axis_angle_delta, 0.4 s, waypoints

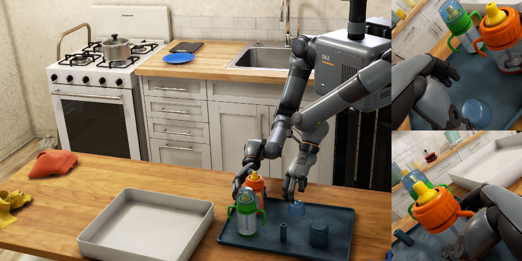R 616 93 63, 17 89 -41, 98 -18 0, 52, tips 16 12 123, 27 80 125, 6 81 124, -15 77 121. L 524 196 93, 0 0 -100, -93 -37 0, 75, tips 17 -1 124, 28 -92 125, 6 -92 125, -13 -40 66. Base. Camera 1520 1248 1021, -47 -77 -43, -84 54 -7

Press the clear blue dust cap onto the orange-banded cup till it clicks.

right position: 0.0 0.0 0.0; rotation: 0.57 -0.81 0.12 0.1; gripper: 3.7; thumb: 0.3 3.3 -0.7; index: 0.1 -1.8 -0.2; middle: 0.0 -1.0 -0.2; ring: -0.2 -0.4 0.0
left position: -0.1 0.1 -0.3; rotation: 0.47 -0.12 -0.87 0.4; gripper: 7.5; thumb: 0.0 0.1 0.0; index: 0.0 0.0 0.0; middle: 0.0 0.0 0.0; ring: 0.0 0.0 0.0
base: 0.0 0.0 0.0
